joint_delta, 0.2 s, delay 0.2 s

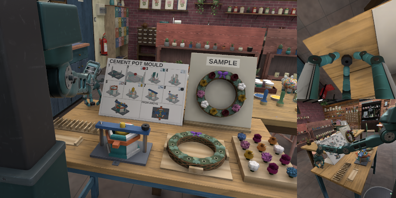R joints -11 64 36 17 -63 154, 712 153 18, 0 0 -100, -82 -57 0, 42, tips 0 -30 152, 26 15 152, -25 14 152. Torso joints 506. Base. Camera -411 -327 520, 92 12 -37, 14 -99 4

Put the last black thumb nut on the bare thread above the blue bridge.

R500500501500500500490t500507500i496497500m504497500 B500500500
